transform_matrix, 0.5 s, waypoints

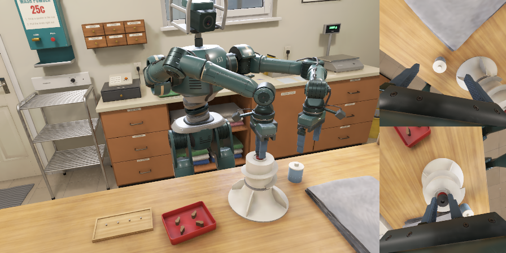R 533 19 1052, -1 -1 -100, -97 22 1, 26. L 520 235 1027, 0 1 -100, 37 -93 -1, 110. Base. Camera 1155 -410 1508, -87 26 -43, 32 95 -7
right matrix: -0.222 -0.975 -0.009 0.533 -0.975 0.222 -0.009 0.019 0.011 0.007 -1.000 1.052; gripper: 0.026
left matrix: 0.928 0.373 0.000 0.520 0.373 -0.928 0.007 0.235 0.002 -0.007 -1.000 1.027; gripper: 0.110
base: 0.000 0.000 0.000

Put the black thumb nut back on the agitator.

right matrix: -0.221 -0.975 -0.009 0.533 -0.975 0.221 -0.009 0.019 0.011 0.007 -1.000 1.053; gripper: 0.036
left matrix: 0.928 0.373 0.001 0.520 0.373 -0.928 0.007 0.235 0.003 -0.006 -1.000 1.028
